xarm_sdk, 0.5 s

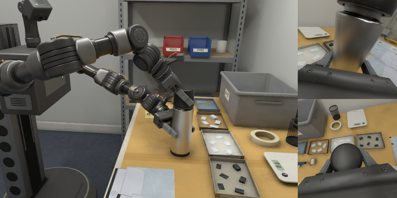R 749 -267 978, 71 7 -70, 11 -99 0, 71. L 742 -277 847, 62 -76 -21, -77 -63 0, 74. Camera 671 -1084 1275, -7 93 -35, 100 8 2
right.set_servo_cartesian([748.6, -267.3, 977.6, 179.6, -45.2, 6.5])
right.set_gripper_position(551)
left.set_servo_cartesian([742.4, -276.9, 847.5, 180.0, -78.1, -50.8])
left.set_gripper_position(573)

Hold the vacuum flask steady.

right.set_servo_cartesian([747.1, -275.1, 976.2, 180.1, -44.9, -32.4])
right.set_gripper_position(443)
left.set_servo_cartesian([743.5, -277.7, 847.3, 179.4, -78.1, -50.0])
left.set_gripper_position(443)
